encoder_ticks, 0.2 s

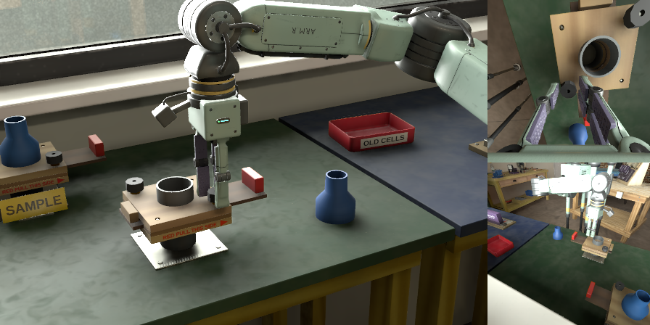R joints -13 103 -79 96 -76 99 6, 467 454 104, 0 0 -100, 97 26 0, 35. Torso joints 618. Camera -446 494 542, 91 -8 -40, -10 -100 -2
1904,3217,1150,3136,1183,3180,2112,35,618

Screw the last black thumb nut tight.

1902,3216,1153,3133,1182,3184,1804,35,617
